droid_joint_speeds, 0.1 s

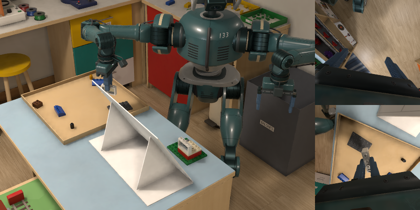R joints 102 85 -85 118 -81 105 -47, 347 -390 128, 0 -1 -100, 99 -15 0, 14. L joints 110 65 -96 115 -77 97 -129, 393 282 131, 0 0 -100, 0 100 0, 110. Torso joints 271. Base. Camera 1854 100 1079, -82 -15 -55, -18 98 0

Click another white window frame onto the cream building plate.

[0.45, -0.68, -0.52, -0.02, 0.19, -0.26, 0.99, 1.00, 0.00, 0.00, 0.00, 0.01, -0.01, -0.01, 0.00, 0.00, 0.003, 0.000, 0.000, 0.00]
